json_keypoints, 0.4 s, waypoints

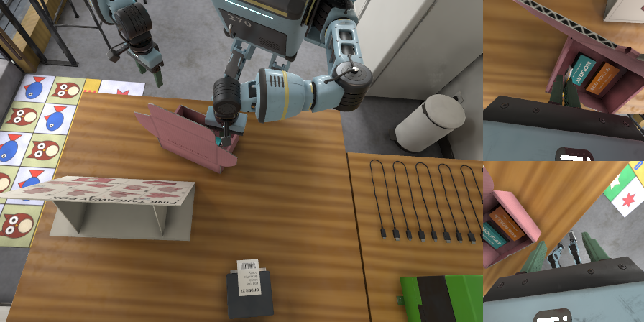R 470 -205 167, 0 -1 -100, -27 -96 1, 69. L 545 104 131, -1 0 -100, 22 -97 0, 6. Base. Camera 933 274 889, -40 -11 -91, -42 90 8
{"right": {"points": [469.5, -204.2, 286.8, 481.5, -162.4, 166.4, 457.8, -248.3, 167.2]}, "left": {"points": [545.8, 104.2, 251.0, 548.0, 91.8, 131.0, 542.3, 116.8, 131.0]}, "base": [0.0, 0.0, 0.000]}

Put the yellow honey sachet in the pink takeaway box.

{"right": {"points": [469.5, -204.4, 286.7, 481.5, -162.4, 166.3, 457.8, -248.4, 167.0]}, "left": {"points": [547.6, 48.2, 231.1, 547.7, 34.4, 111.2, 547.0, 61.6, 111.1]}, "base": [0.2, 0.0, 0.000]}
